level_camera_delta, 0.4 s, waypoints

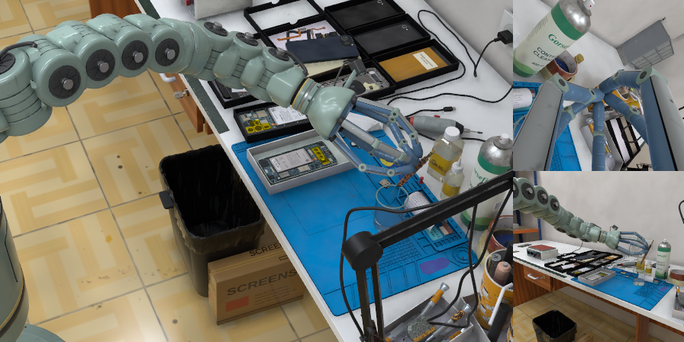R 292 970 971, 86 25 -45, -46 0 -89, 7, tips 0 1 189, 11 -4 189, 7 10 190, -9 12 192, -9 -3 192. Camera 1158, 2 72 69, 100 -3 0

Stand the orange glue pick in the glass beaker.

R497544499500500500493t500500500i499500500m499499499r504494497l509503497
